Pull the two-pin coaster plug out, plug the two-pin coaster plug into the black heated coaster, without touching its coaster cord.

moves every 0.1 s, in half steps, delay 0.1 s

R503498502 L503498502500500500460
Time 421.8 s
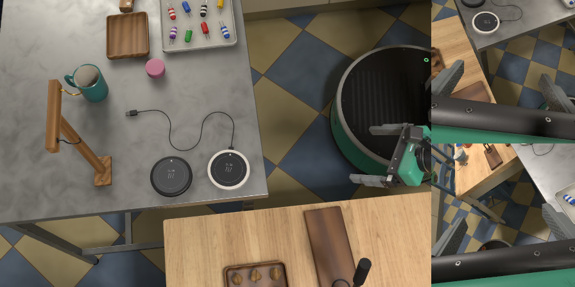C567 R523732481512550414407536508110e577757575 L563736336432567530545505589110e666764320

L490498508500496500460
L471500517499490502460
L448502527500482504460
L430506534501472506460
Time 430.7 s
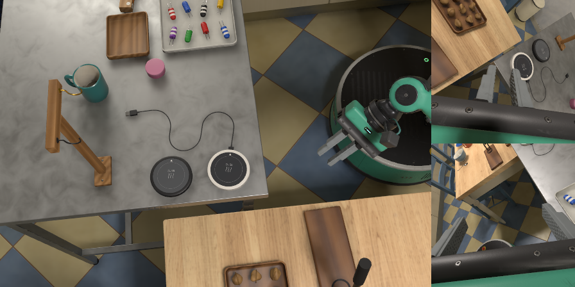C567 R523732481512550414407536508110e577757575 L545748338433565465430459559022e662687313

L463556515480476490500
L455530519479474492500
L453512527481472493500e368686512
L447502533481474493500e362662537
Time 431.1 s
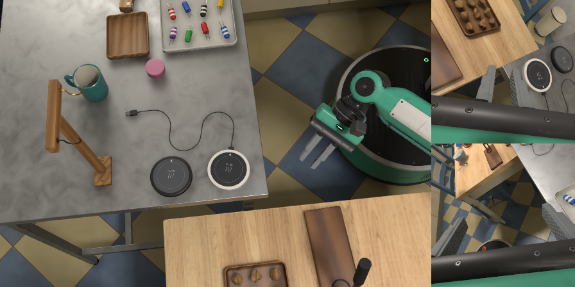C567 R523732481512550414407536508110e577757575 L536759341446563445418473550022e638714307

L444490538483478494500e370618551
L445486539486480496500e381572556
R503498502 L445484539488482497500e391520550
L453482534490488496500e413468534
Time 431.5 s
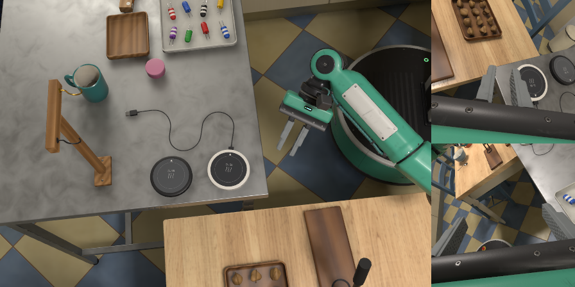C567 R523732481512550414407536508110e577757575 L524759349458559431410482539022e611740317

L464482527492492498500e430438525
L473484521494492499500e446430519
L472484523497494498500e447436526
L468484525497494498500e450440528
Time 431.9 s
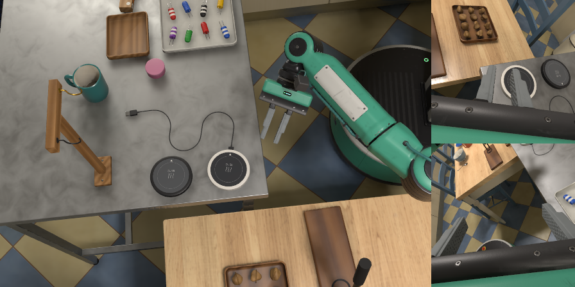C567 R523732481512550414407536508110e577757575 L515755354464555425407486534022e595730323

R502498504 L451478538495492497500e428432547
Re497502498 L435468549495490497500e416428568
L435464549495490497500e423442572
L445466544498494496500e440456564
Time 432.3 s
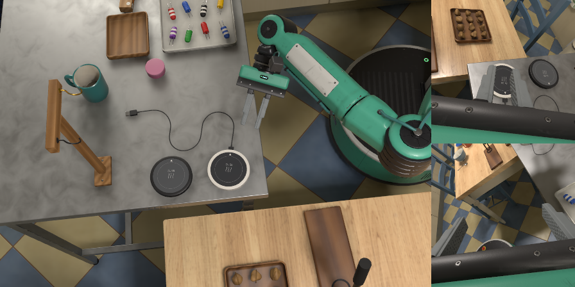C567 R523732481512550414407536508110e577757575 L503750363471553420405489528022e581715333

R504498500 L462476531499496497500e458466549
L476482520e473468535
L488490512500500500500
hold
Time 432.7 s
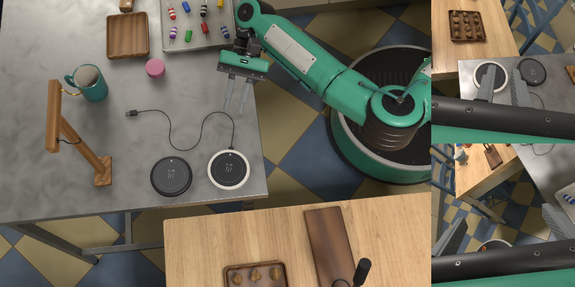C567 R523732481512550414407536508110e577757575 L495746368474552419404491525022e572706343

hold
hold
R503500499 L502500501
R502510501e499510497 L502510501e495512504
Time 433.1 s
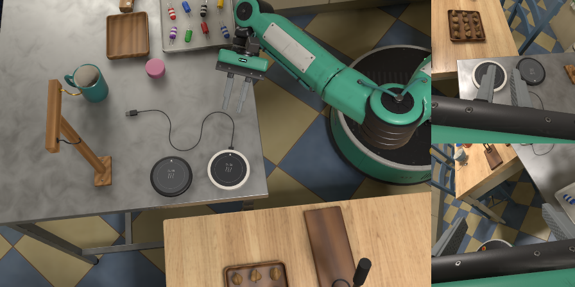C567 R523732482512550414407536508110e577757575 L495746369474552419404491525022e572706344

R502524501e499526497 L502524501e495526504
R502538501e499538497 L502536501e495540504
R502546501e501544498 L502546501e495546504
R502546501e501544498 L503546502e495544504
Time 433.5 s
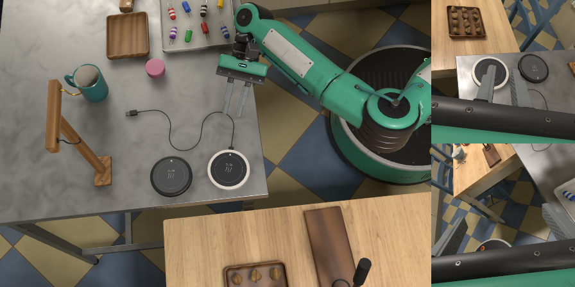C567 R523739481512550414407536508110e577762575 L495752369474552419404491525022e572711344

R503544502e501544498 L504544500e495546504
R503538502e499540497 L503536502e497542505
R502536501e498538499 L502534501e497540505
R503538499e497540498 L502536501e497542505
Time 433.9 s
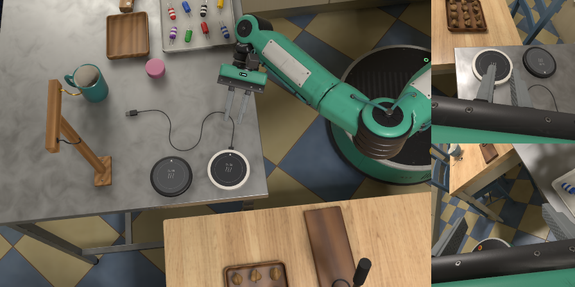C567 R523749482512550414407536508110e578771575 L495762369474552419404491525022e571720344

R502540501e499544497 L503540499e497544505
R503542502e499544497 L503542499e495546504
R502540501e499542497 L502540501e495544504
R503538499e499540497 L503536502e497542505
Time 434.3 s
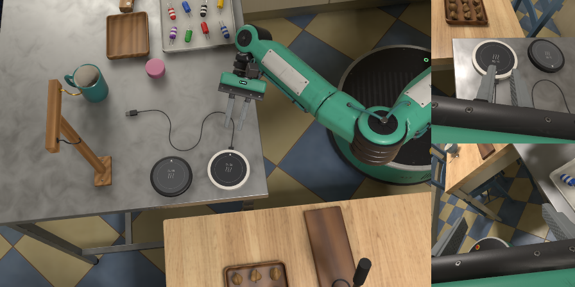C567 R523758482512550414407536508110e578781575 L495771368474552419404491525022e572729344

R502536501e499540497 L503536502e497540505
R503532502e497538498 L502532501e497538505
R502524501e495532497 L502524501e497536505
R502510501 L502510501
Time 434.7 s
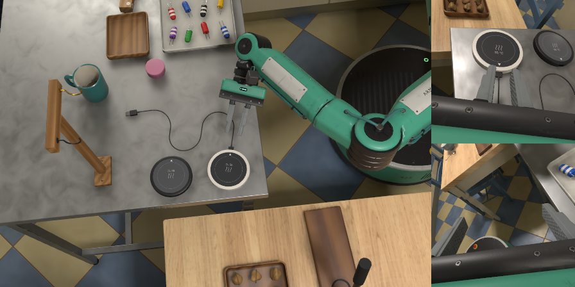C567 R523766482512550414407536508110e578789575 L495779369474552419404491525022e572738344

hold
hold
hold
hold
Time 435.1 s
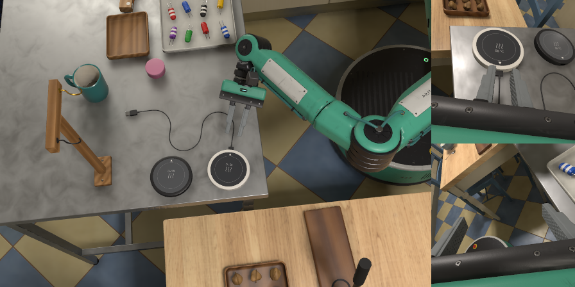C567 R523766482512550414407536508110e577791575 L495780369474552419404491525022e572740344

L500508493e497494505
L495518485e500484504
L494526480e501486503
L495530481e497492505
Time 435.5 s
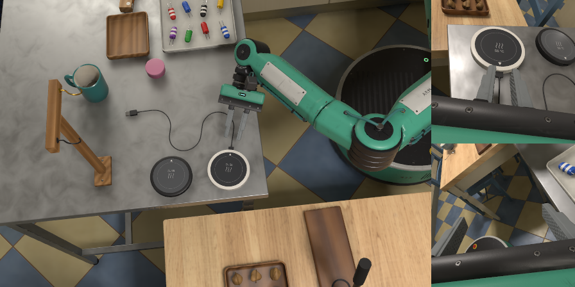C567 R523766482512550414407536508110e577791575 L494783366474552419404491525022e572738344

L498528485500502500500e499498502
L501520491
L502512497
L501506498
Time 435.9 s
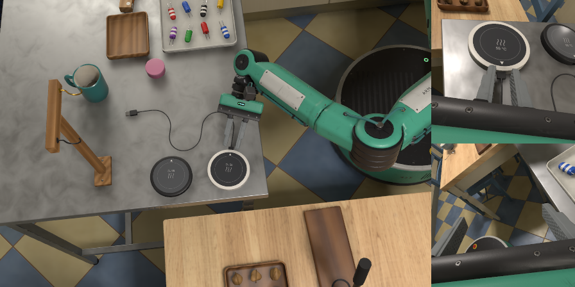C567 R523766481512550414407536508110e577791575 L493788363473552419404492526022e572737343

hold
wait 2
L501498498
L502498497500500500485
hold
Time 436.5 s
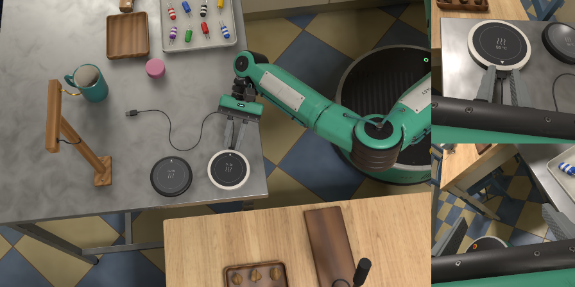C567 R523766482512550414407536508110e577791575 L493789363473552419404491526022e573738343

L503498499
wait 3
L501498503
L502498508
L502498513
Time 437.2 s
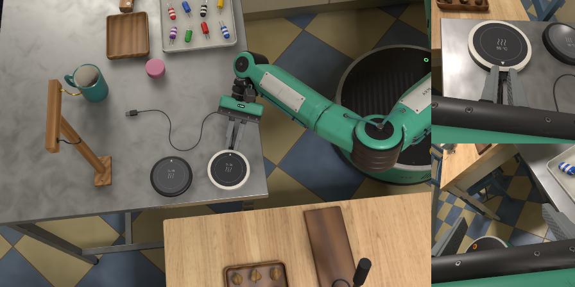C567 R523766482512550414407536508110e577791575 L493789363474552419404492526013e573738343

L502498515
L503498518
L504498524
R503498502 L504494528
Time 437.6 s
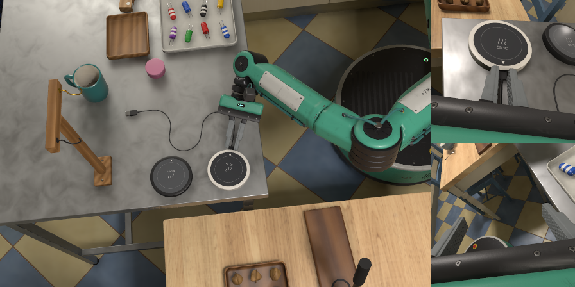C567 R523766481512550414407536508110e577791575 L493789363474552418404492525013e572738344

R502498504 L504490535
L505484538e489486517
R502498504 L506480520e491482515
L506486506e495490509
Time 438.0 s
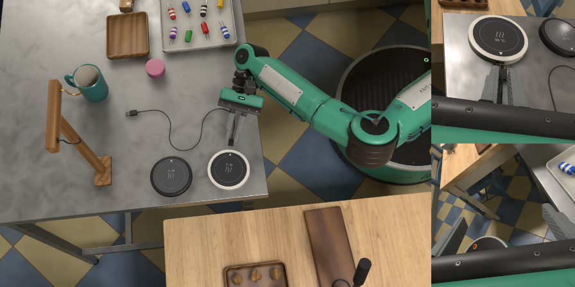C567 R523767482511550414407536508110e577791576 L493788369473552419404492526014e570737346

R502498497 L503494499e496496507
R501500498 L501498498
R501498503
R503498502
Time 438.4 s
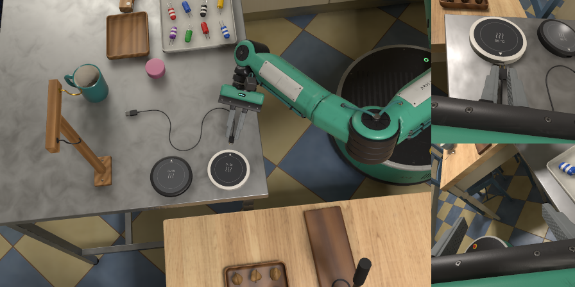C567 R523767481512550414407536508110e577791575 L494786369474552419404492526013e570735347

hold
hold
hold
L502498504
hold
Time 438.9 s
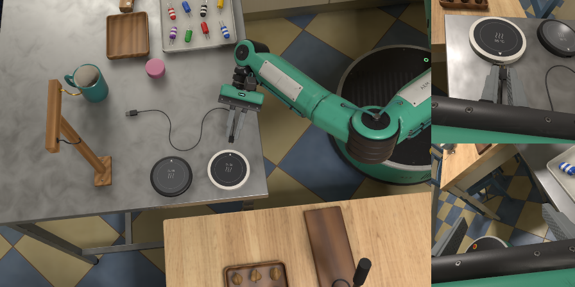C567 R523767481512550414407536508110e577791575 L494786369473552419404492526013e570735347

L502498501
hold
L493496500500498500500
L477492502500496500500
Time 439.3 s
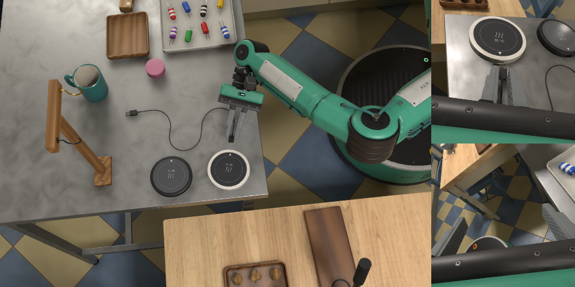C567 R523767481512550414407536508110e577791575 L494786369474552419404492526013e570735347

L457490502500494500500
L434488500500492500500
L422490497499490502500
L418494496499490502500
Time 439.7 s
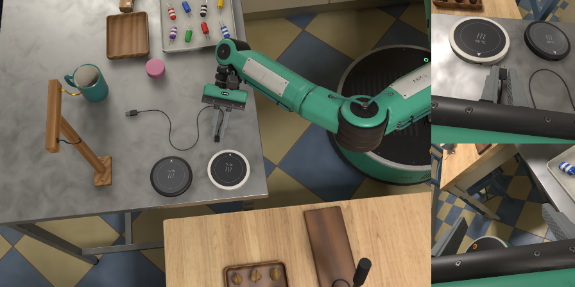C567 R523767481512550414407536508110e577791575 L482785369479553418402492520013e565735354

L418498492500492500500
L419500490502492501500
L427506488501492503500
L439508488499494502500
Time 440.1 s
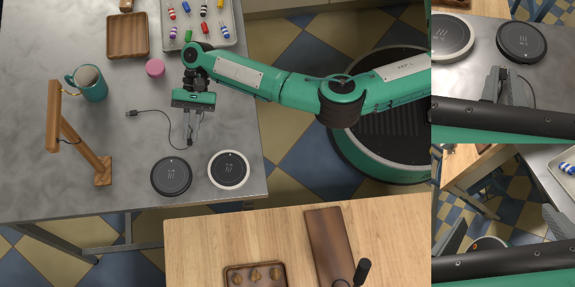C567 R523767481512550414407536508110e577791575 L464785367486553417401492512013e556739369

L455508489499494502500
L470508491499496502500
L484506492499498502500
L493502493
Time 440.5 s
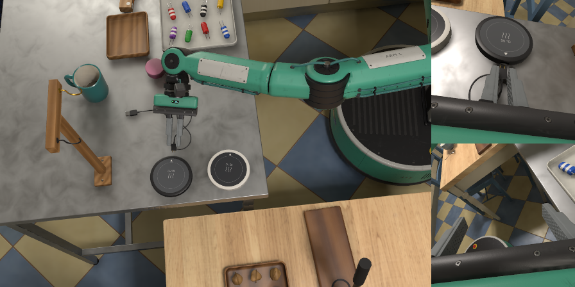C567 R523767482512550414407536508110e577791575 L455788365489553416401492508013e551746385

hold
L503498499500500500500
hold
hold
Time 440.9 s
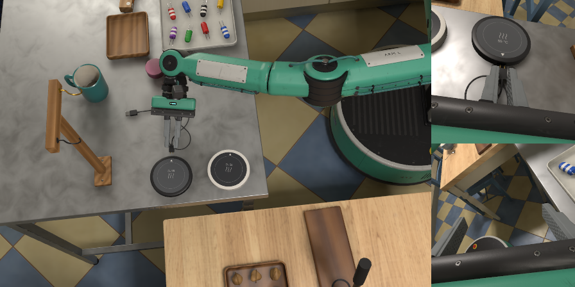C567 R523766482512550414407536508110e577791575 L454788364489553416401492508013e550747387

hold
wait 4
L506500494
L506502490
L505502489
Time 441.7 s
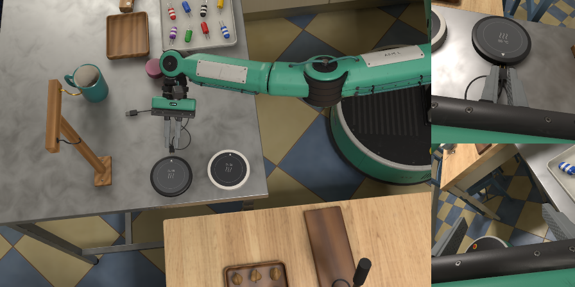C567 R523767482512550414407536508110e577791575 L454788364489553416401492508013e550747387

L504500493
L504500493
L504498493
hold
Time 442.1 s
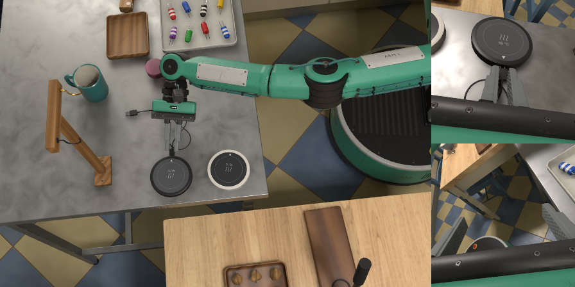C567 R523767482512550414407536508110e577791575 L454789362489553416401492508013e551747386

hold
hold
L504498500502500501500
L504498498
L503498495
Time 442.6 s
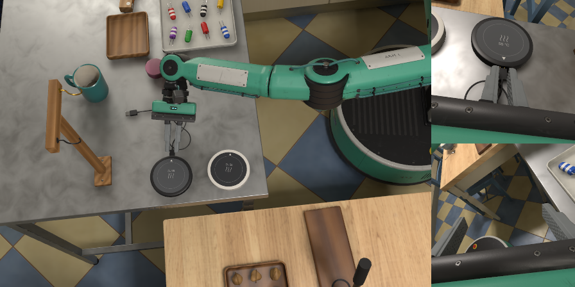C567 R523767482512550414407536508110e577791575 L454789362489553416401491508013e551747385

L503498495
L504498493
L504498490
L504498486
